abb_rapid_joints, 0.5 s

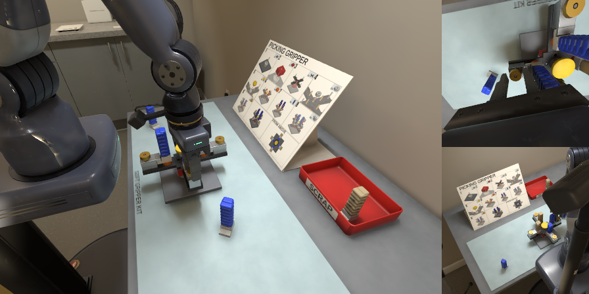R joints 21 31 120 0 29 -31, 338 -107 127, 0 0 -100, -16 99 0, 34. Torso joints 538. Base. Camera 293 -478 466, 23 76 -61, 95 -31 -3
MoveAbsJ [21.2,31.1,120.3,0.5,28.5,-30.9], vmax, fine, tool0;
g_MoveTo 33.5;
Set_torso [537.6];
Set_base [0.0,0.0,0.0];

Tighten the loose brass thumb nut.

MoveAbsJ [21.2,30.9,120.4,0.6,28.5,-94.0], vmax, fine, tool0;
